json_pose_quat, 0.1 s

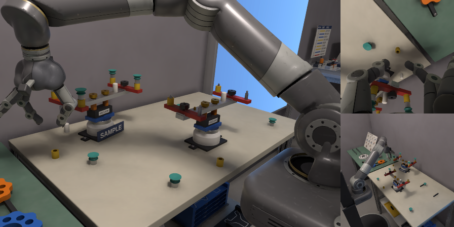R 643 346 137, 18 -15 -97, 73 68 4, 37, tips 0 -31 176, 30 125 157, 0 29 178, -30 124 157. Base. Camera -74 634 428, 64 -68 -34, -71 -70 6
{"arm": {"position": [0.643, 0.346, 0.137], "rotation": [0.115, 0.399, 0.909, -0.031], "gripper": 0.037, "thumb": [0.000, -0.031, 0.176], "index": [0.030, 0.125, 0.157], "middle": [0.000, 0.029, 0.178], "ring": [-0.030, 0.124, 0.157]}, "base": [0.000, 0.000, 0.000]}

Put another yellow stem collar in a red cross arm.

{"arm": {"position": [0.653, 0.340, 0.098], "rotation": [0.124, 0.400, 0.907, -0.029], "index": [0.030, 0.124, 0.157]}}
